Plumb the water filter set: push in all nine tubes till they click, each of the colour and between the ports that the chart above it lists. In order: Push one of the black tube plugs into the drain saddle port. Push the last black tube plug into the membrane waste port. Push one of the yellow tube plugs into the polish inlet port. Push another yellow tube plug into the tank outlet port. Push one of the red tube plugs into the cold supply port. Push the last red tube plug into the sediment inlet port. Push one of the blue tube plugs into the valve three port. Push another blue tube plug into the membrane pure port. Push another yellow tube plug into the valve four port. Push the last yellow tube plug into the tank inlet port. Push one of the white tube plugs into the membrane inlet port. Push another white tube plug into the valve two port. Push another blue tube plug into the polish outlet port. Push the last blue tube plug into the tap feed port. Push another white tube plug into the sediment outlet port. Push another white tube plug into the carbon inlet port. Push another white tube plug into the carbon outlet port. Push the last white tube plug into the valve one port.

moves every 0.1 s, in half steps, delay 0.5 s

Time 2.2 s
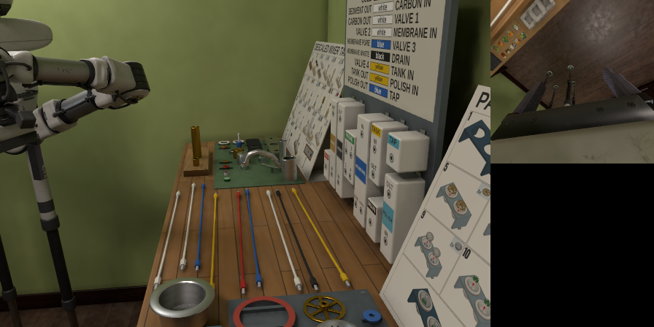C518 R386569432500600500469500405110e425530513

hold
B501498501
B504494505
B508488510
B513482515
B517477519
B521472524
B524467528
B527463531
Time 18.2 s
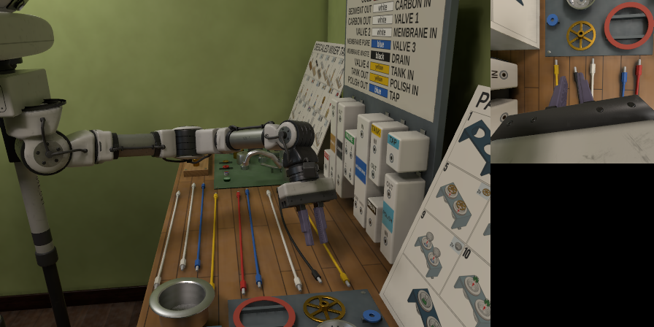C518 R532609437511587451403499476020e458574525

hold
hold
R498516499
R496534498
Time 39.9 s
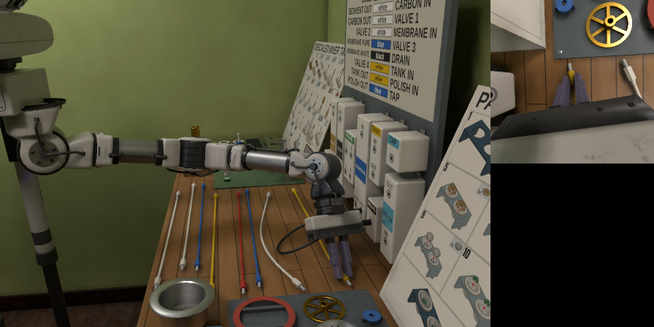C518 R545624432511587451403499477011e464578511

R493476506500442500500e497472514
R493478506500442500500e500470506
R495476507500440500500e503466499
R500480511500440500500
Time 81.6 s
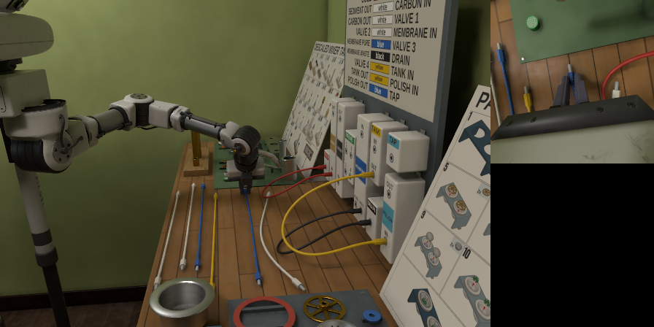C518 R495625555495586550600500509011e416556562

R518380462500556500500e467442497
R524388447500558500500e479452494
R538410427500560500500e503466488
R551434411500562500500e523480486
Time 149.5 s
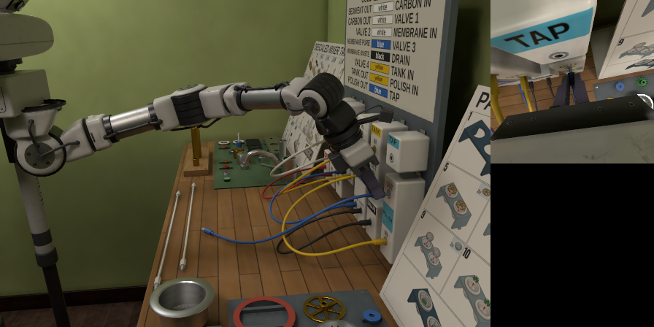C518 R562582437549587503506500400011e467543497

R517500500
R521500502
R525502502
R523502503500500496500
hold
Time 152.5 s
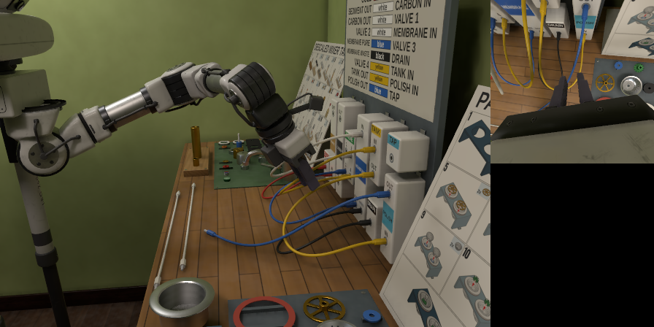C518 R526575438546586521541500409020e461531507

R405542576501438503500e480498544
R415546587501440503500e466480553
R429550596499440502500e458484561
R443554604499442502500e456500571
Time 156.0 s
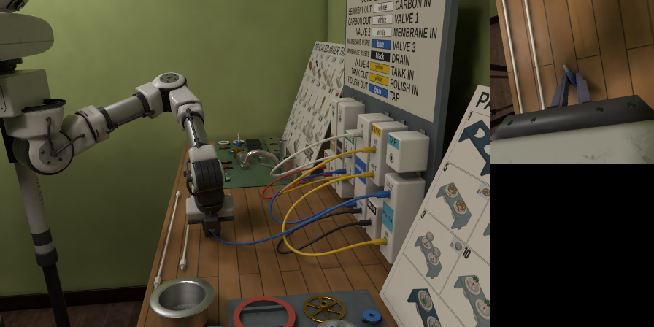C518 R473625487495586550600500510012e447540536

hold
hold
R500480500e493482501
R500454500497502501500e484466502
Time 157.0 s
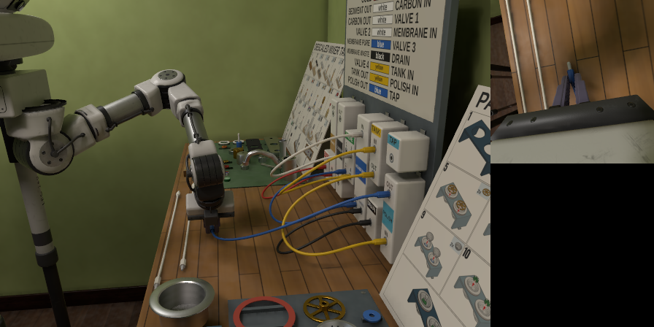C518 R473621487495587550600501509011e446537536

R516370481502544501500e464456498
R521372476502546501500e472464495
R531376467502548501500e486470488
R541382456500548500500e502478479
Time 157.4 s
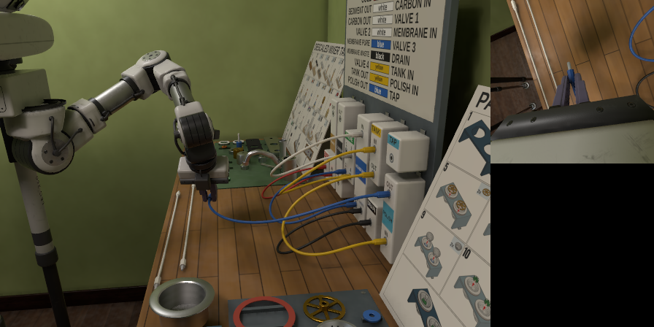C518 R474597486505587549600500490011e438523538

R558398442500550500500e521484465
R572418428501550498500
R589448419501550498500e565520451
R598474417501550498500e577538449
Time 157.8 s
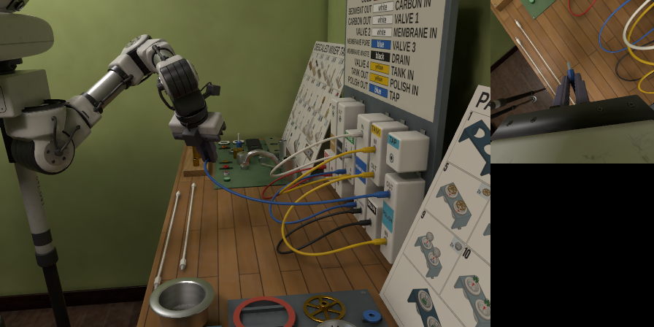C518 R477570482519587546592501461011e430514538

R607498418501550498500e570540449
R610508420499548497500e558532448
R614516427499546497500e552534452
R618524433499544497500e549538453
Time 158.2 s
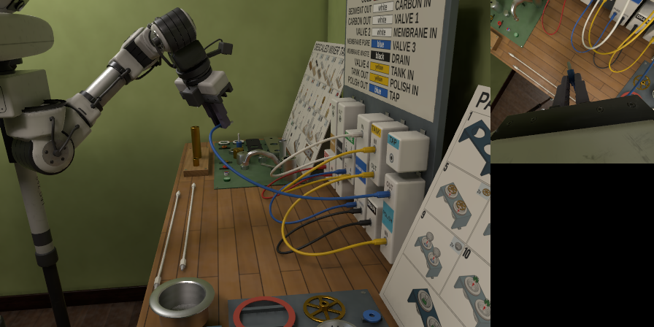C518 R488549471533587537573501432011e433510532

R620534443499542497500e547542454
R621542452499540497500e544548455
R621548463499536497500e539548457
R616554474499530497500e538550455
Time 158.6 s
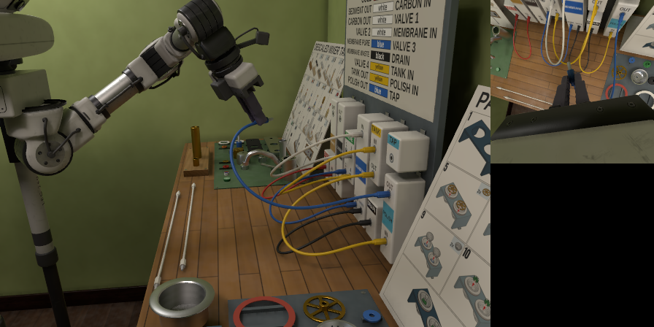C518 R508547454544587524546501411011e447517521

R601552485e531542456
R580546494
R550528499
R525518502501498498500
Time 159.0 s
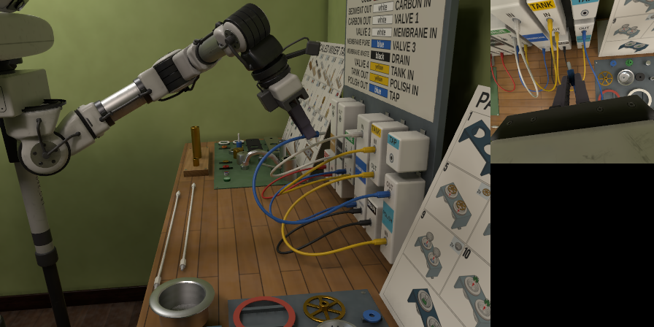C518 R532552442549587510518501402011e457525511

hold
R503502499500498500500
hold
hold
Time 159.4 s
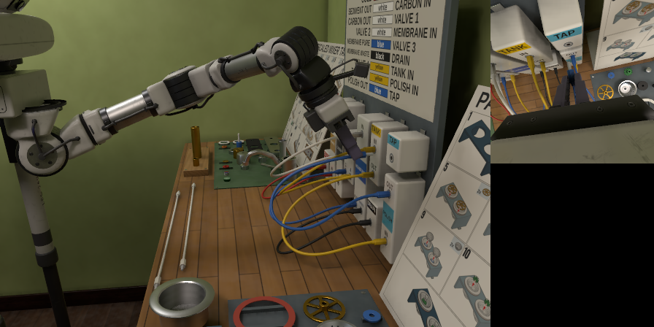C518 R552562438550586503505500400011e463533502

hold
R503496497
R507490494
R511490494
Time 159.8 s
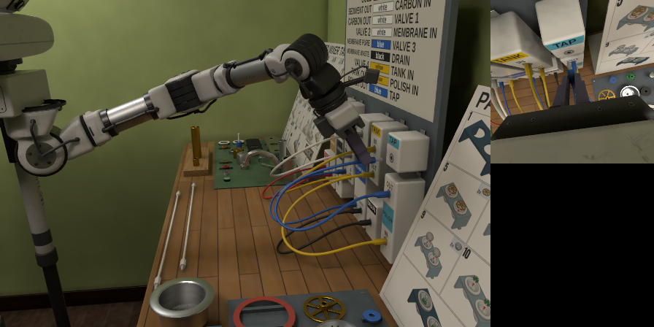C518 R556564438551586503506500400011e464535500

R514496497
R516502502
R514504502
R513502501
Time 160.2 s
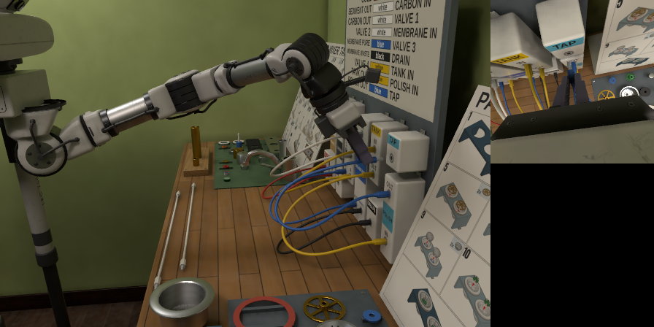C518 R556564438551586503506500400011e465535499

R513502501
R511502500
R510500502
hold
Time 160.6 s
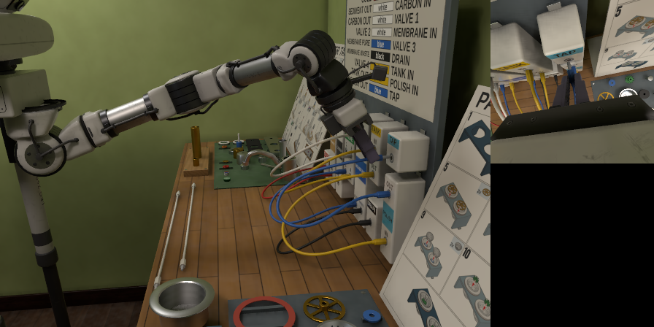C518 R559563437551586503506500400011e465535496

hold
hold
hold
R507498503
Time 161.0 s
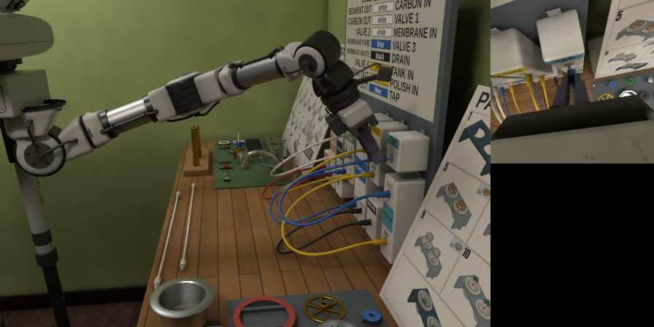C518 R561563437550586503506500400011e466536494

R510498502
hold
R506500502
hold
hold
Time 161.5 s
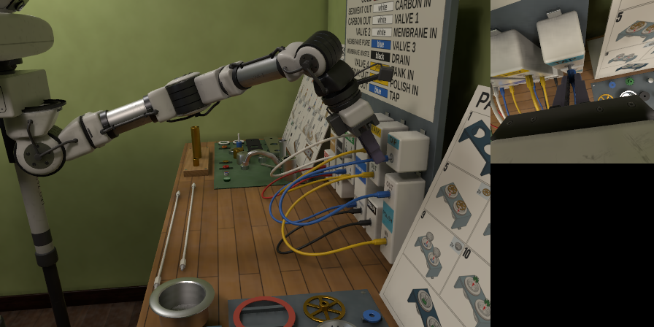C518 R561563437550586503506500400011e466536493

R512500503
R516500502
R520500504
R523500503
R520500504
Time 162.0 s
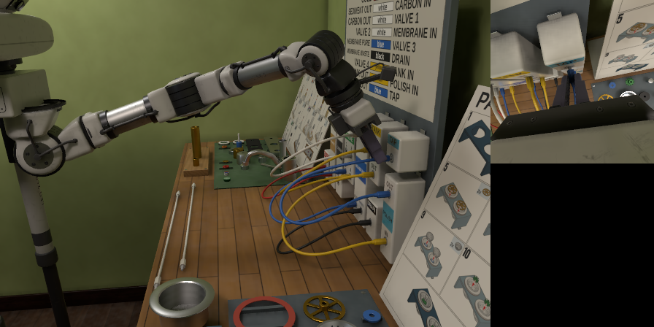C518 R562563437550587503506500400011e466536492

hold
hold
R506500502
R497500501
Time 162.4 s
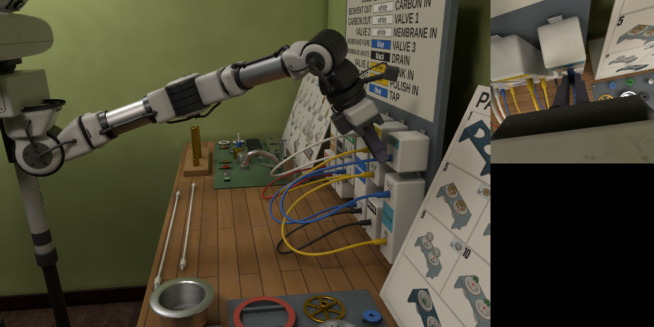C518 R563563437549587503506500400011e466536491

hold
R497500501
R497500501
hold
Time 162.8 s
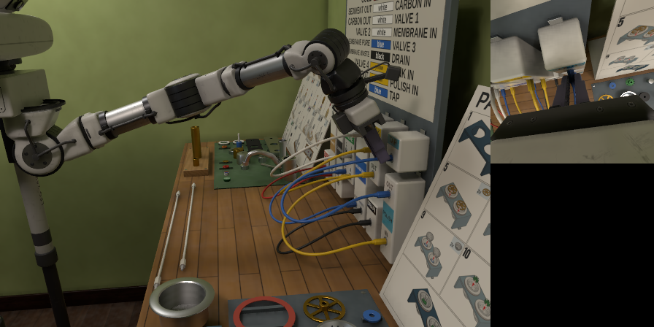C518 R563563437549587503506501400011e467536489

R497500501500500500510
R497500501500500500509
hold
hold
hold
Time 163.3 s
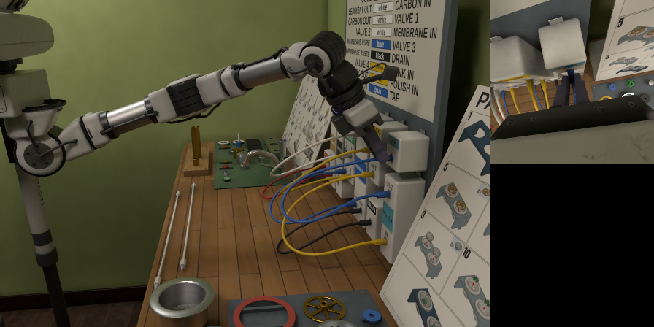C518 R563563437551586503506500400011e466536492

hold
hold
hold
R496498500e497488503
R481488503e493486517
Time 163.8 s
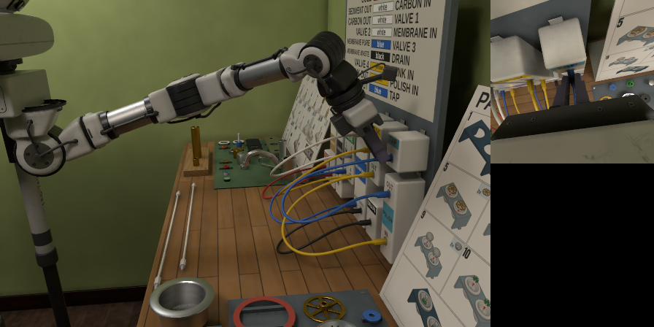C518 R563563437551586503506500400011e466536492

R461474510e488480534
R437466528500496500500e479476563
R419464551499490502500e469472582
R411470572499482502500e460474594
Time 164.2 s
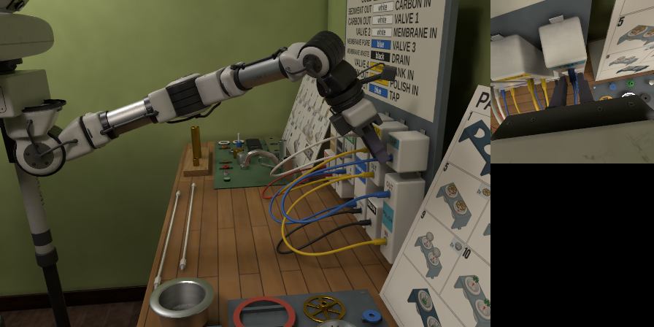C518 R563563438551586503506500400020e466536493

R408480583499476502500e451474594
R409490592501474503500e447480593
R412494596501472503500e443482587
R414500599499468502500e441486582
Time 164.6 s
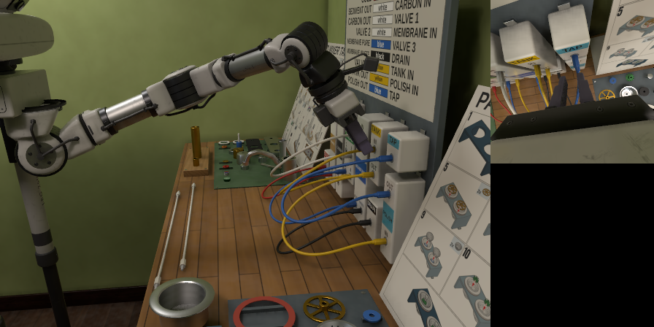C518 R554558441551586504508500400020e464532500

R416504602499466502500e438490578
R417508602501466503500e436494573
R419510603501466503500e433496570
R421514604499466502500e428500566
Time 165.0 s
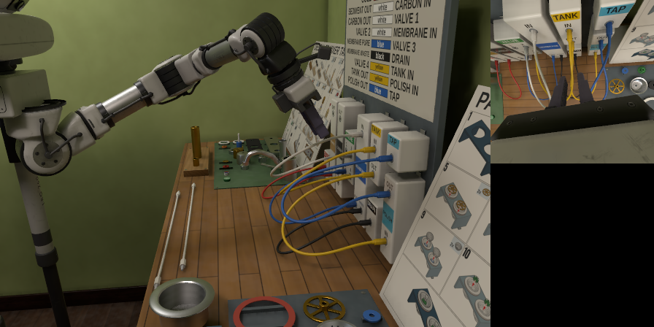C518 R535554459550586512524500403020e454527519

R421516604499464502500e425502562
R421520604501464503500e425506558
R423520605499462502500e424510555
R423524605499462502500e421512552
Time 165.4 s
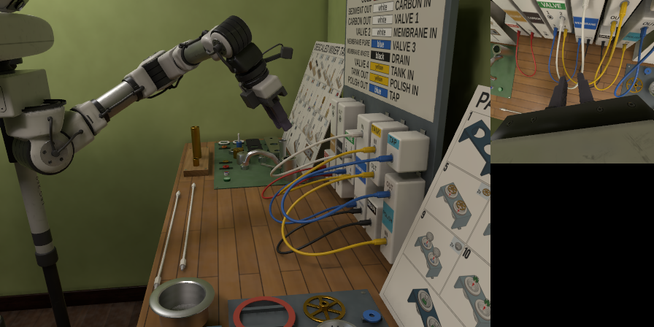C518 R518555479546586523545500411020e441525536

R425528605499462502500e418514547
R426530604499462502500e416516542
R426534604499462502500e413522538
R426536604499464502500e411522533
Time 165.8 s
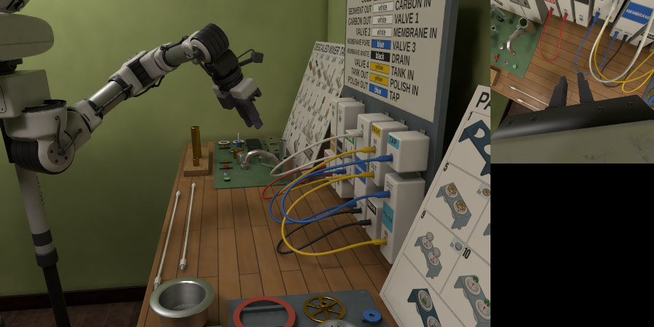C518 R502558500539586534565500424020e426526549

R428540603501464503500e401496520
R430546599501466503500e402490512
R430550597500466500500e409508511
R434558594500466500500e419528514
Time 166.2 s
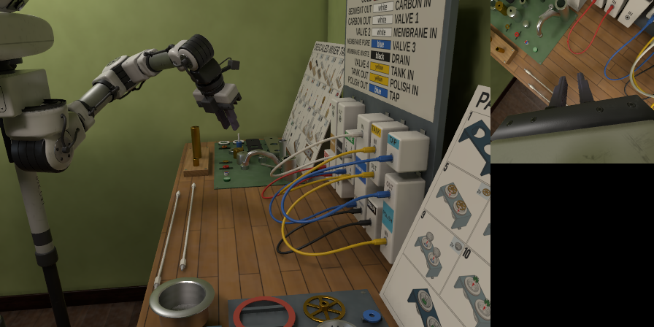C518 R487564521528586542583500445020e409529559

R436564593500468500500e428536512
R441574586499470502500e435538510
R444584579500470500500e445542508
R453596569502472501500e460546508
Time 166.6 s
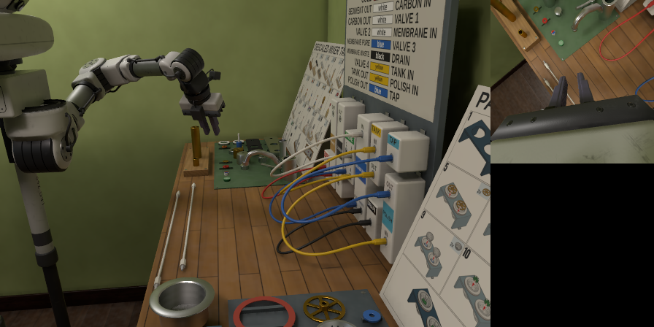C518 R472573542516587547594501466020e389530563

R462602556502476501500e475548507
R477594536500482500500e486542507
R486578518500488500500
R495552507500494500500
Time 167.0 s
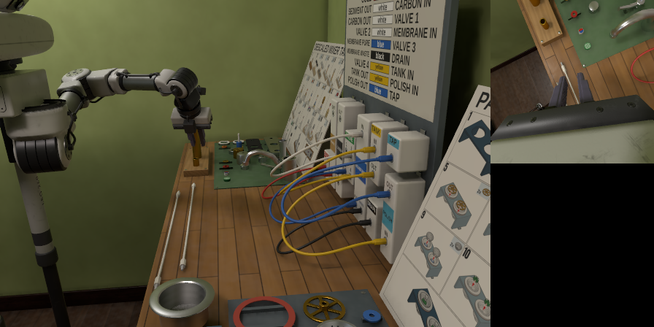C518 R459587561505587549599501489020e374537566

R499528502
R500510500
hold
hold
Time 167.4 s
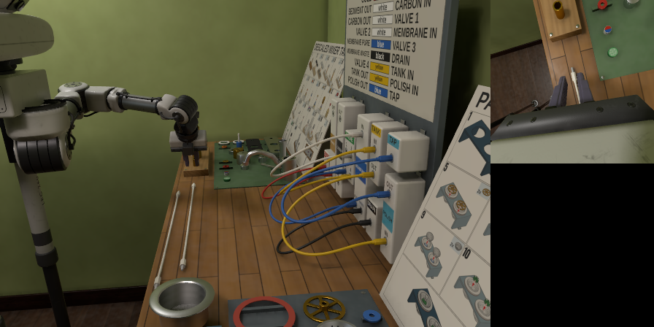C518 R453607571497587550600501504020e368546567

hold
hold
R499514502
R499532502
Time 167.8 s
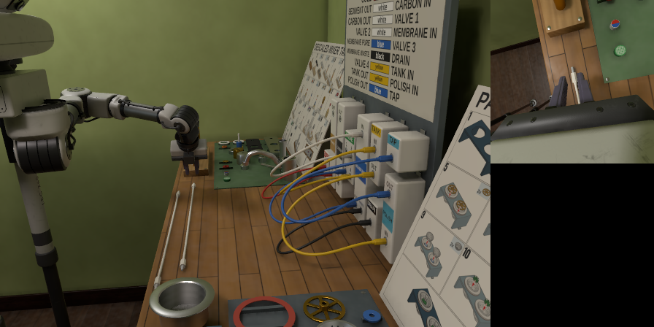C518 R452612571496587550600501506020e368550568

R499550502
R499556502e506522502
R499548502
R500534500
hold
R500506500
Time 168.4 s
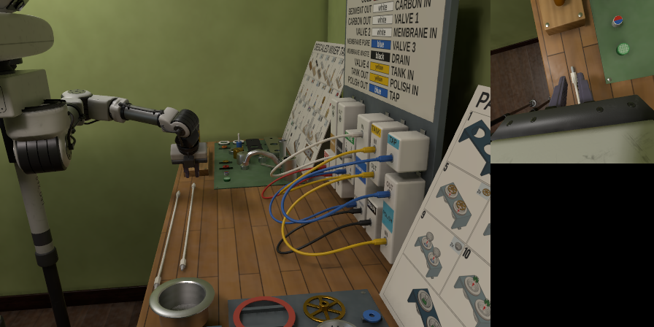C518 R452616571496587550600501506020e368552568

hold
R499502502500500500480
hold
hold
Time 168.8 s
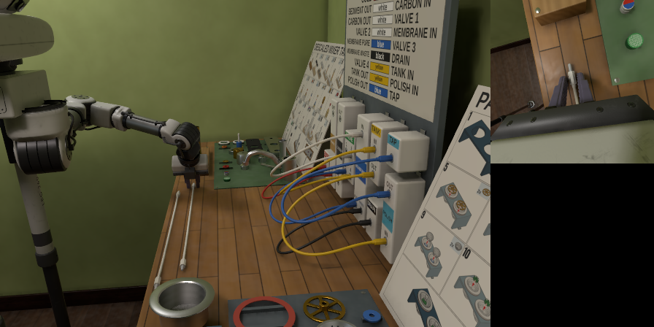C518 R452625571496587550600501506020e369556569

hold
hold
hold
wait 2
R499480497
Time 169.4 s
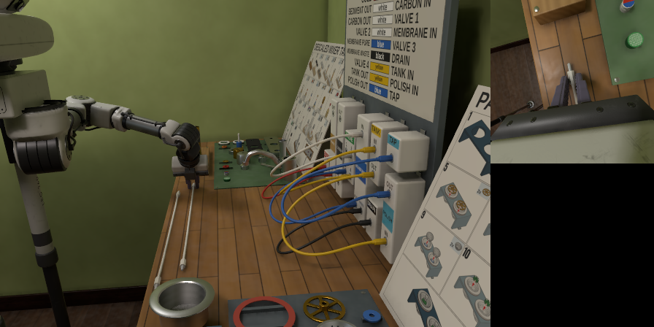C518 R452625571497587550600500506011e369557569

R500454494500504500500
R504420480500516500500e485456494
R505400465500526500500e482444491
R509388452500534500500e481442488
R515388441500538500500e488444487
R524390434499542502500e500448489
R532392431499544502500e510454491
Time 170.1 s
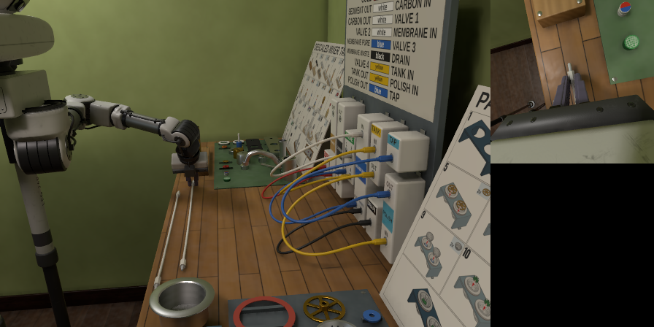C518 R452621571497587550600500505011e368555569

R546398430500546500500e526462493
R559404433498546499500e538468496
R579412444498548499500e557472497
R594422454500550500500e570480498
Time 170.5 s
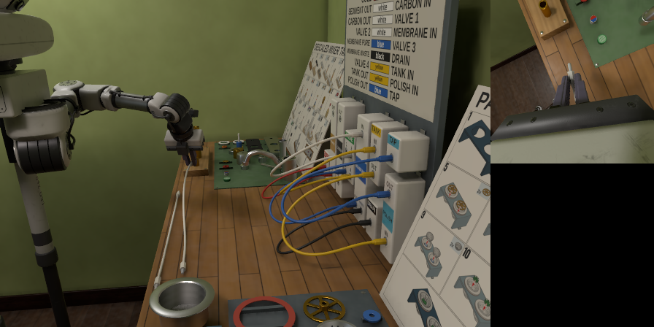C518 R454599562509587549598500482011e365543566

R609438466500550500500e578490499
R619452477498550499500e582500499
R626466488499548497500e585508498
R630478494501548498500e588516495
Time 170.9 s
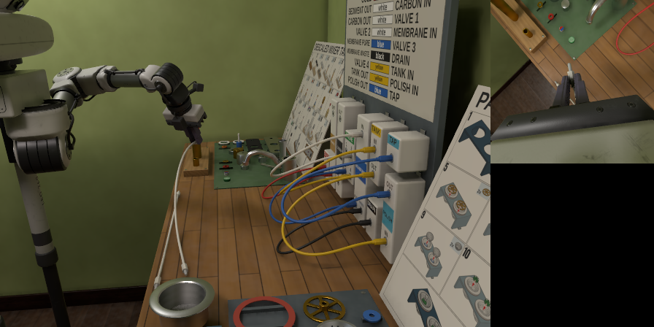C518 R462578548523587544588501452011e369535565

R632488500501546498500e591518489
R633494502501546498500e592524486
R633500507501544498500e594526480
R633506508501540498500e597526473
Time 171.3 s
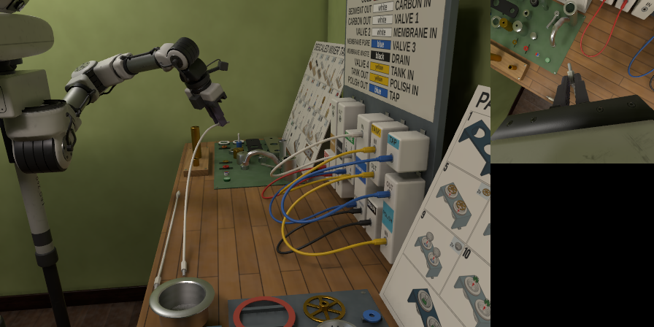C518 R484564540536587533566501425011e385532565

R633510508501536498500e599522463
R628510509501534498500e600522454
R608508509501522498500e589516452
R585508509501510498500e570508455
